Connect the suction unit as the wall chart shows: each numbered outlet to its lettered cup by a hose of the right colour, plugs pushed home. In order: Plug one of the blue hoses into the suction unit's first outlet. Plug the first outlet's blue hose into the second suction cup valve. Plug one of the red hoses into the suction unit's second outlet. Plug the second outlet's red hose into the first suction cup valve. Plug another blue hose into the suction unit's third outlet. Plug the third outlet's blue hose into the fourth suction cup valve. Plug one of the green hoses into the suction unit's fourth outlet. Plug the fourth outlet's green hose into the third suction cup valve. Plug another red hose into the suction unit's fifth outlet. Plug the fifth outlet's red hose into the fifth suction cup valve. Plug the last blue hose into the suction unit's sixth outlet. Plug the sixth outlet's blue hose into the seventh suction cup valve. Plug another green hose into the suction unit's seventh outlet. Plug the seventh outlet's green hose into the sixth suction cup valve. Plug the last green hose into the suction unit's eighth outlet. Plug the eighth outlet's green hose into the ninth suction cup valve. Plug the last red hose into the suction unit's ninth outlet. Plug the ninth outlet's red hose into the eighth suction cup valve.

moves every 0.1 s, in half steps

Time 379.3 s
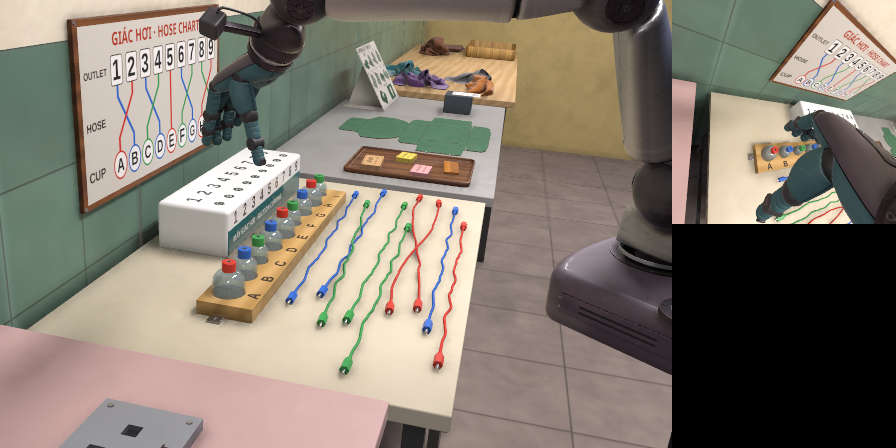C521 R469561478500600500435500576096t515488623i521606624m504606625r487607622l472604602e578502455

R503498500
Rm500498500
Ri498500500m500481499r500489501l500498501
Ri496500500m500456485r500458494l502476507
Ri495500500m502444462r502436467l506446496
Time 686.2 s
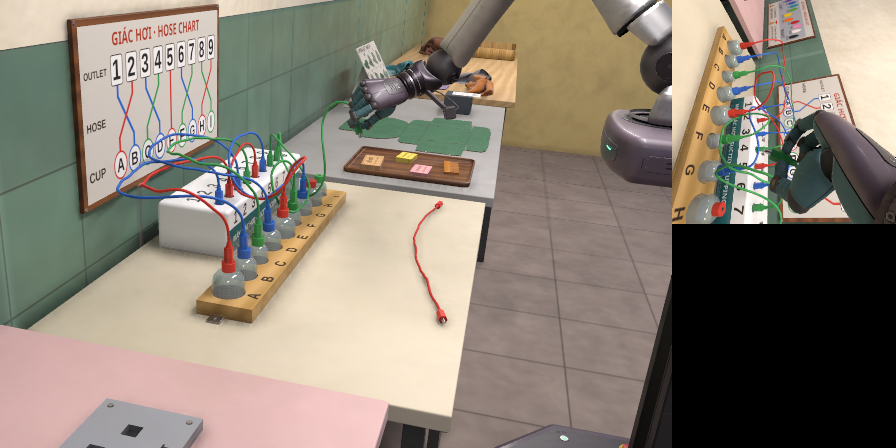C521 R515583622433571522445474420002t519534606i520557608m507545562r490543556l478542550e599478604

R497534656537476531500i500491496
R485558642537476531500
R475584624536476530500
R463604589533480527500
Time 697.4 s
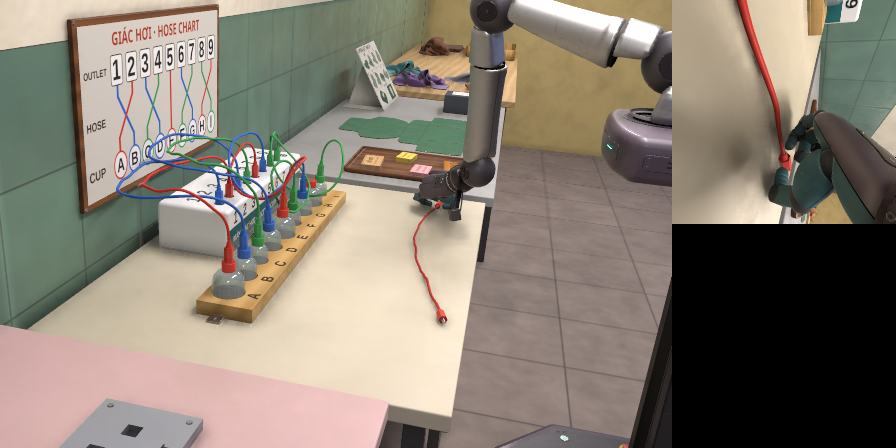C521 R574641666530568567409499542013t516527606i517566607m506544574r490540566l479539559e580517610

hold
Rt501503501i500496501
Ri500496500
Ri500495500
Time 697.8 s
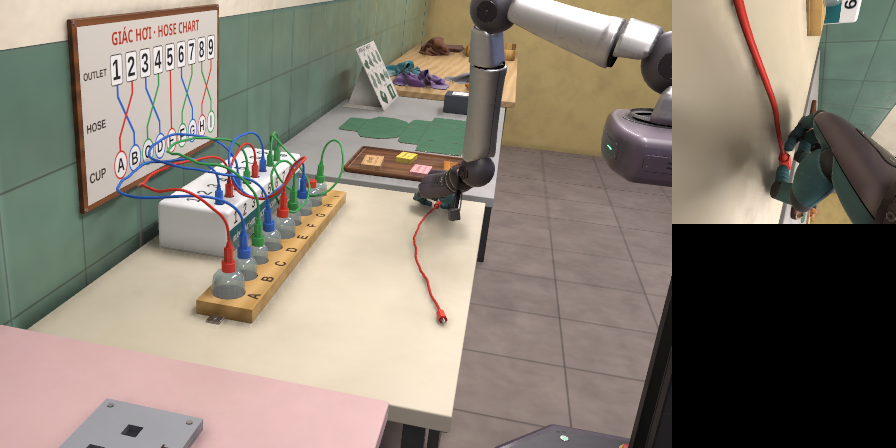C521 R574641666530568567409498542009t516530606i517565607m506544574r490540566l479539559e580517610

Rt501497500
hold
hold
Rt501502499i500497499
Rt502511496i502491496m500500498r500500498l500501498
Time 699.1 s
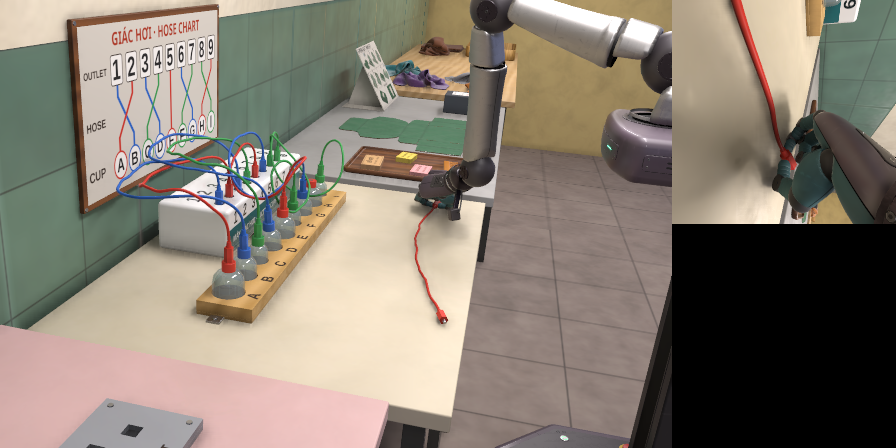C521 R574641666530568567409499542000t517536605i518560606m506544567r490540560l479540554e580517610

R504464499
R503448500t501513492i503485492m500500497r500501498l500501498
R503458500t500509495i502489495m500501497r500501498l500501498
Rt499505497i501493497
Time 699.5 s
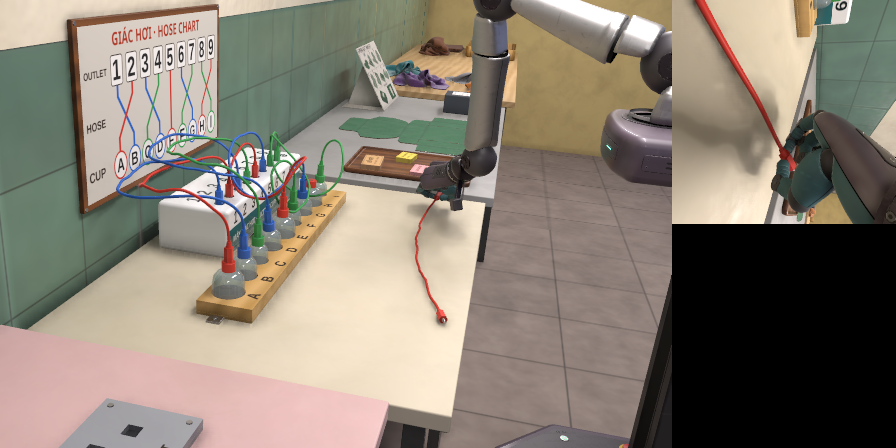C521 R574635665530568567409500542000t518536605i519559606m506544564r490541557l478541552e581510608

R503494500l500501499
Rr499501499
R502498499r499502499
R502496499
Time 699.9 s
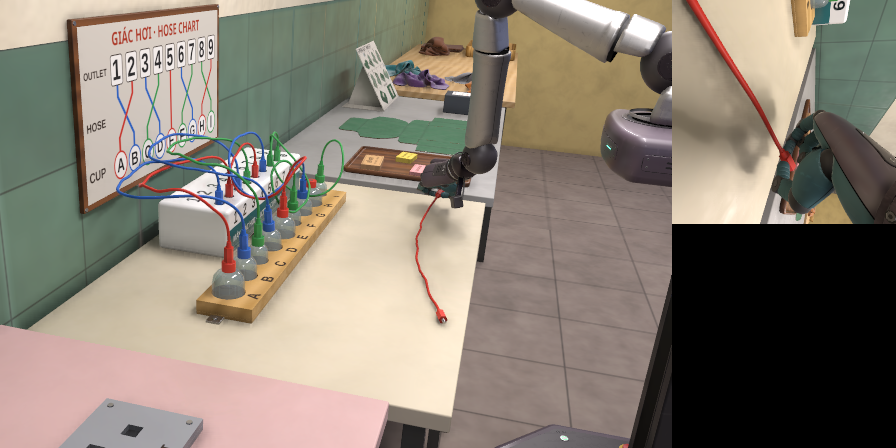C521 R574634666531568567409500542002t517535605i518559607m506545562r490543556l478542550e582510608

R499482498497498508500t500507496i501493496
R496468501493494514500t500509496i502491496
R496458501493492519500
R494454502493488522500e544454536
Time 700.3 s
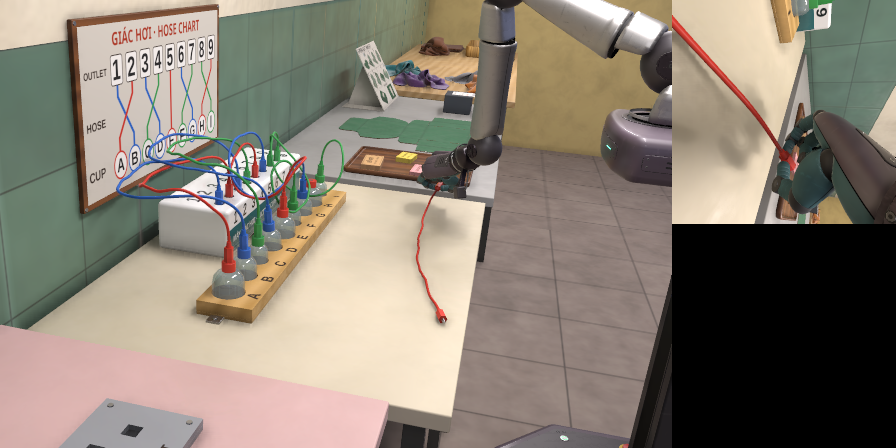C521 R573629666523572565408494539002t517535605i519558607m506545562r490543555l478542550e585505610

R494446502491482529500
R491434502489474536500
R489416502483472541500t501511495i501489494
R486400502477474544500t501514493i501487492
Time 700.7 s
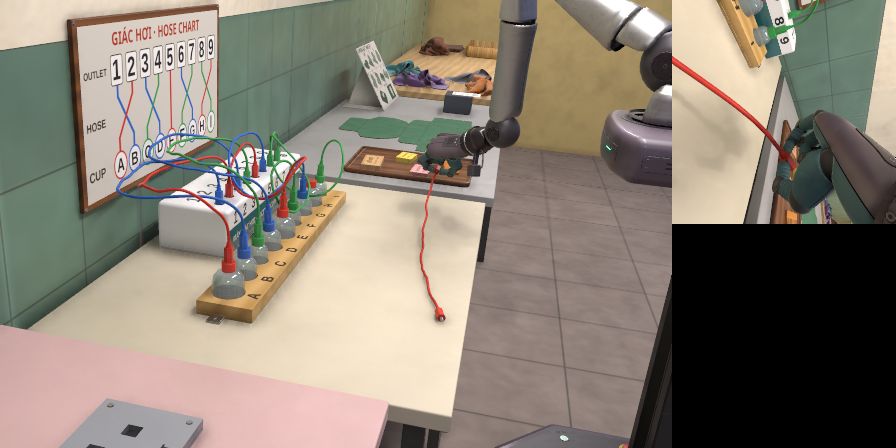C521 R570617666498579561407477527002t517535606i519558607m506545562r490543555l478542550e596496619

R479386503471478543500t502516492i503485491
R471382503467484541500t502517491i502484490
R459386504460490539500t504518489
R447396503457494536500t505519489i503481487
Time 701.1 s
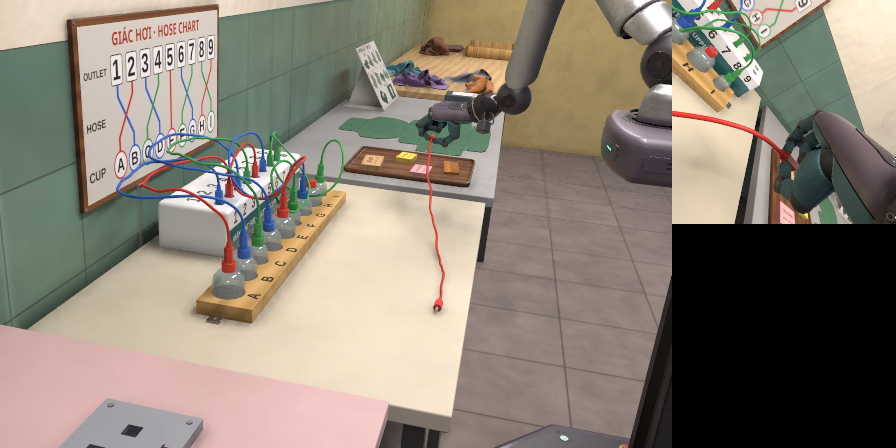C521 R563598666473586543412459526001t515536605i518558607m506545562r490543555l478542550e614480622

R433412502454496532500i504481486
R423428500451498529500
R415444499450498527500t502515491i503484489
R409456499448498526500
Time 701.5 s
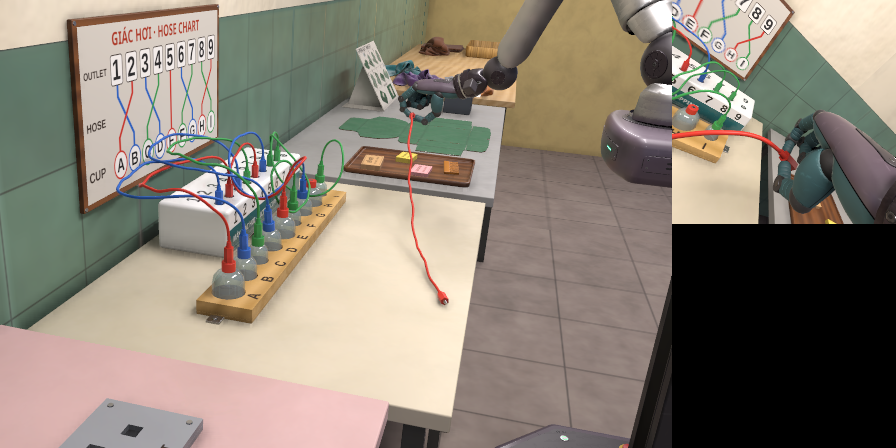C521 R549586665457589516419454537001t516536605i519558607m506545562r490543555l478542550e625475624

R402470497449498523500t502514492i502485490
R398480495447498521500t503515492
R394488496447498521500t503517490i502483488
R392494497446500520500t504519489i503482487
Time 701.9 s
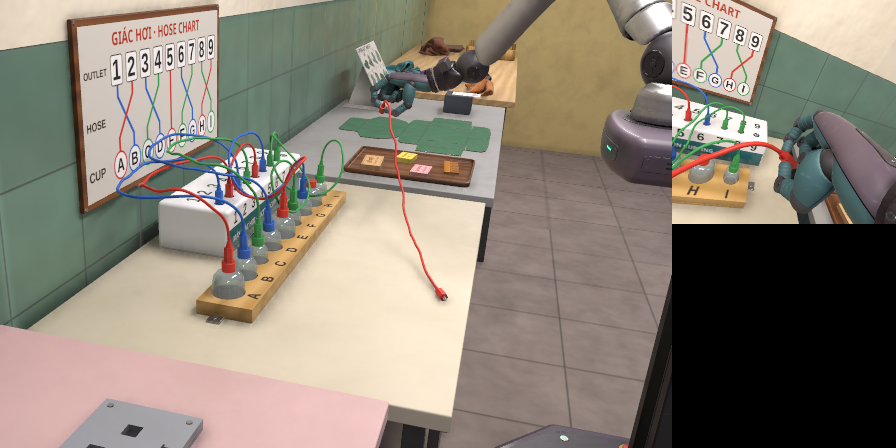C521 R530583663446583488424458550001t515536605i520558607m506545562r490543555l478542550e628482632

R391500502446504517500
R390506504446508514500i503481487
R392512509449518512500
R394516515452526509500
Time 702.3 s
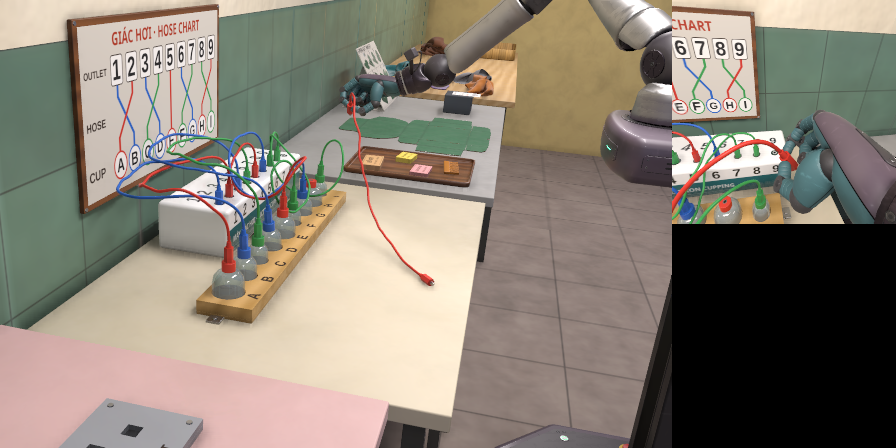C521 R510584664438571467431470566001t516536605i519558607m506545562r490543555l478542550e623496639

R402524521459536504500
R411532529464542502500
R419544538469548500500
R424554544473550502500
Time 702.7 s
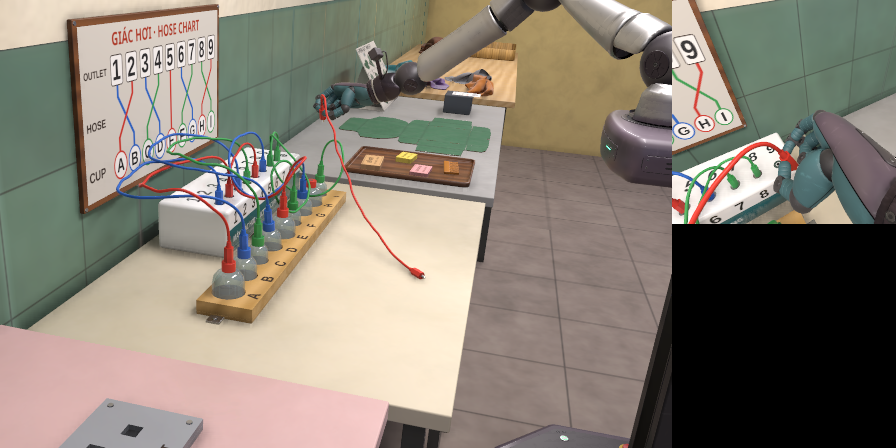C521 R494589670429563469450487586001t516536605i519558607m506545562r490543555l478542550e612507638

R424566544475546505500
R423572537480540507500
R428572520485528510500
R435568501489516509500
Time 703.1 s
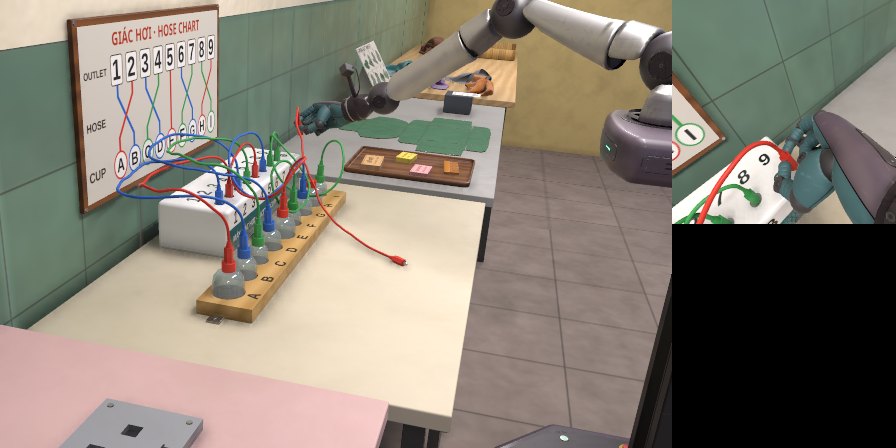C521 R481601676421556477470496595001t516536605i519558607m506545562r490543555l478542550e596521631

R451556492494508508500
R465542490i504481485
R482524494
Rt502515492i503484488
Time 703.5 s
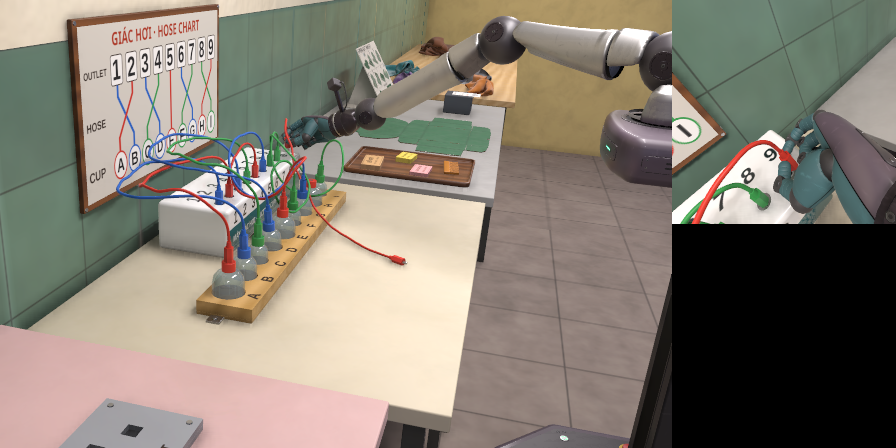C521 R475608675419554477472498596001t516536605i519558607m506545562r490543555l478542550e592534628

Rt501510496i502487492m500501499r500501499
Rt501507497i501490493
hold
Rm500500501
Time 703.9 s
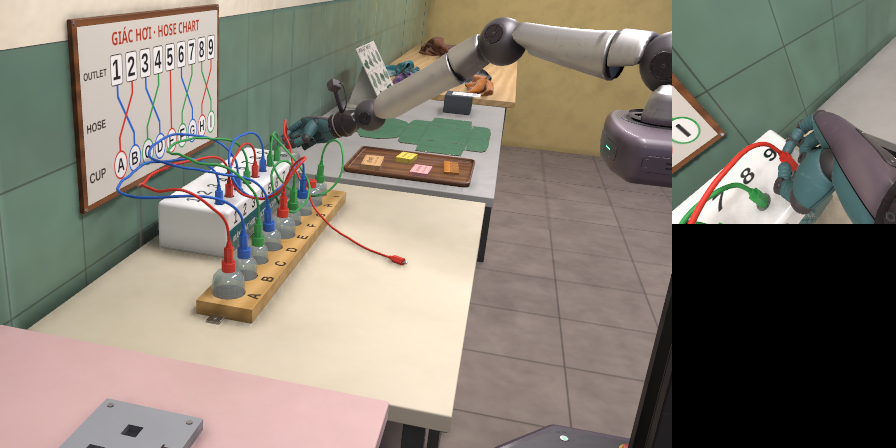C521 R475609675419554478472497596003t515534606i518558607m506546561r490544555l478542550e591535627

hold
Rr500499501
R502496496498502501500
R500496497492504507500
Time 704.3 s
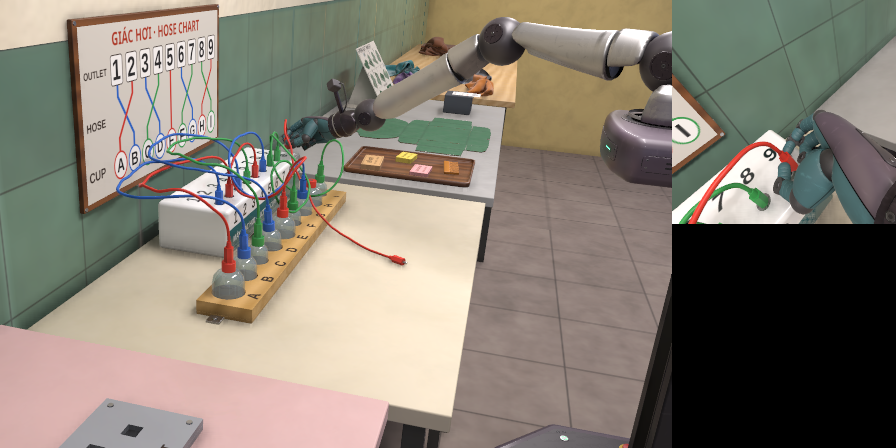C521 R475609675418553478472498596003t515534606i518558607m506546563r490543556l478542550e591535627

R498496494488506510500
R499498496485508513500
R499498496485508513500
R500498497488506510500
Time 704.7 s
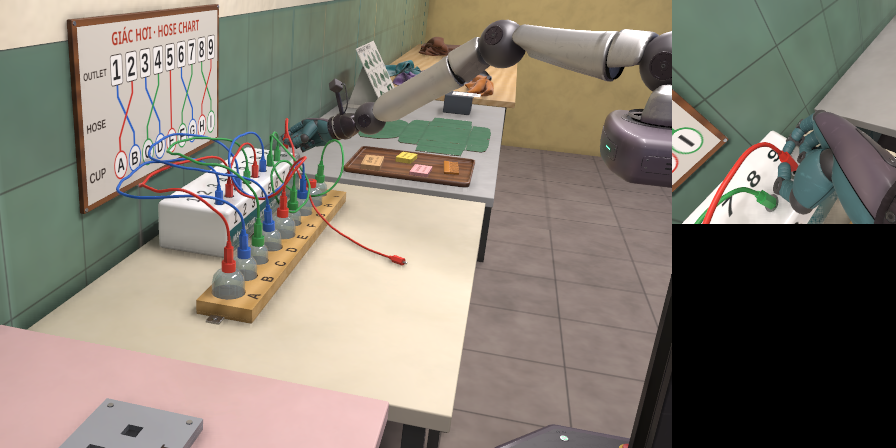C521 R474608674414545477477504597003t515534606i518558607m506546563r490543556l478542551e592536628

hold
hold
hold
hold
R500498497501498502500
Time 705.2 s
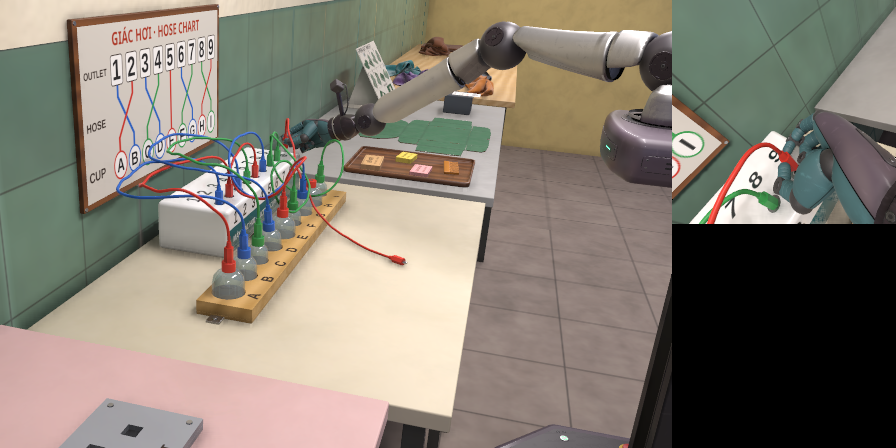C521 R474608675413543477477506597003t515534606i518558607m506546563r490543556l478542551e592537628

R499502496503498503500
R497506497503498503500
R500508497
R500508497501498502500
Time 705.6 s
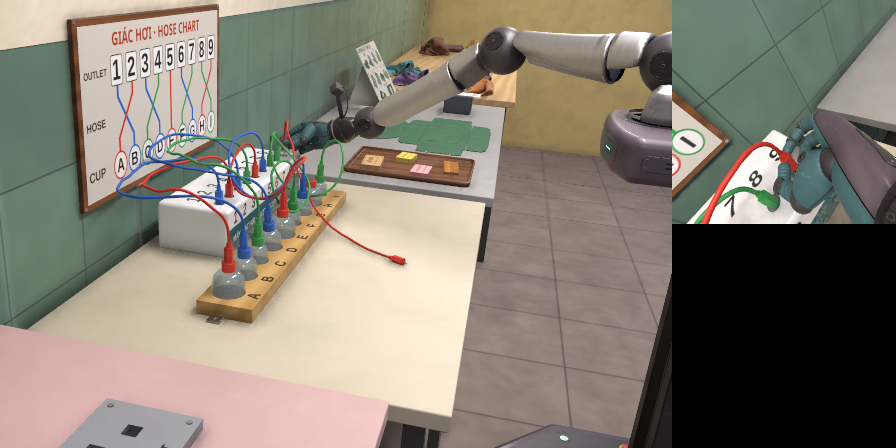C521 R473609674413543477476504597003t515534606i518558607m506546563r490543556l478542551e593540628

R502506499
R502506499t502510496i503489493
R502508499t502512495i503487492
R502498499t502514493i502486490
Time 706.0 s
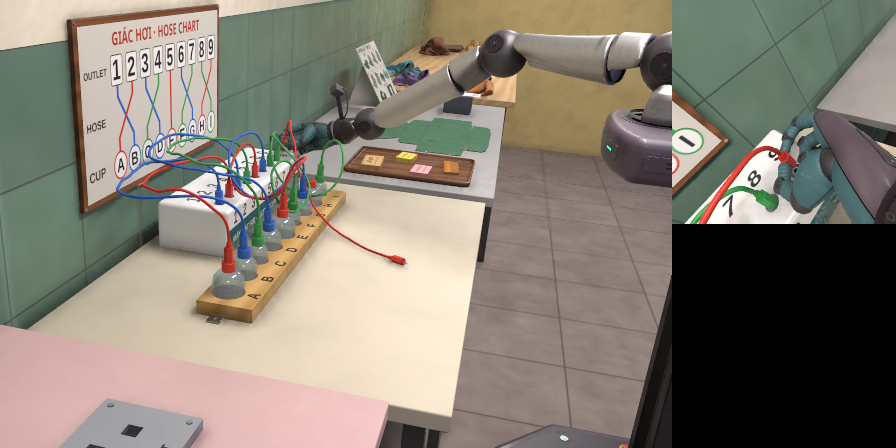C521 R473610675413543477476503597002t515535606i521557607m506546563r490543556l478542550e593541628

Rt503515493
Ri502485490
Ri501486490
hold
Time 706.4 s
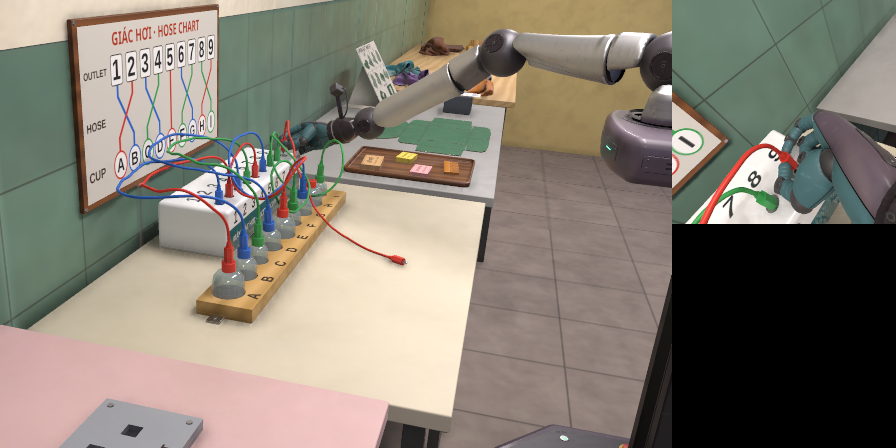C521 R473609675413543477476504597002t515535606i520558607m506546563r490543556l478542550e593541628

hold
Rt503516492i502484488
Rt504518490i503482487
R502498496500500500500t504520489i503481485
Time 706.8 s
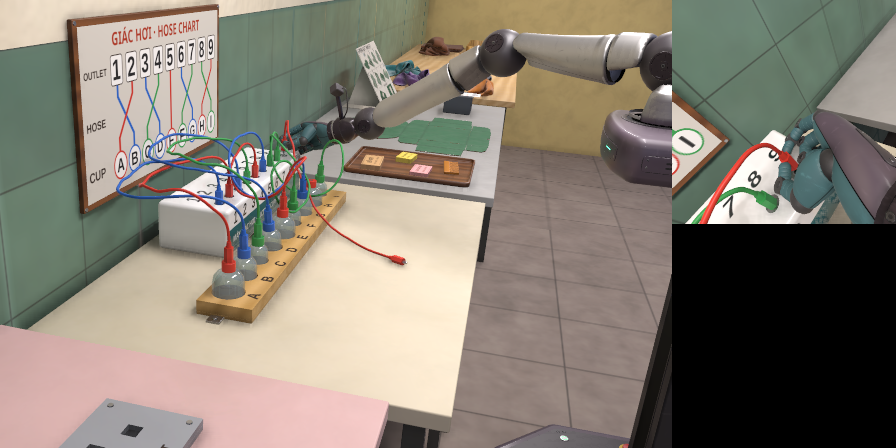C521 R473609675413543477476504597002t515535606i519558607m506546563r490543556l478542550e593541628

R503494495497500500500
R503492495496502498500
R502496496492504497500t504517491i504483487
R502500496492504497500t503513494i503486490m500500499r500501499
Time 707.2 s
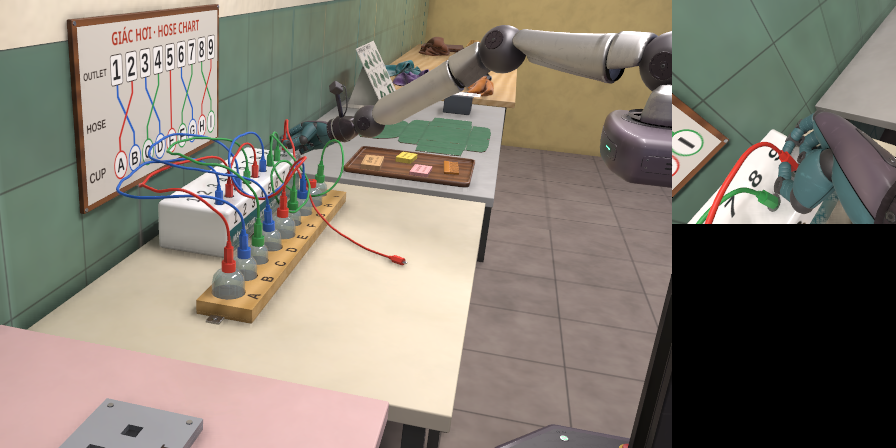C521 R473609674413543476477507597002t515535606i519558607m506546563r490543556l478542550e592539628

R502506496t503508497i502490493
R503506497
R502506499t502508497
R502506499t501511495i502489492m500500501
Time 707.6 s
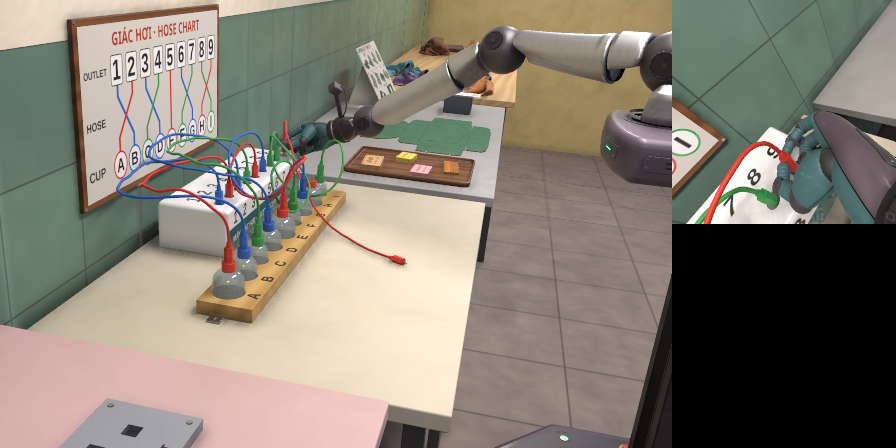C521 R473610674413544476478509597003t516534606i519558607m506546562r490544555l478542550e592539628

R502508499t502513494i503487491
R502498499t502517492i503484489
hold
Rt502516492
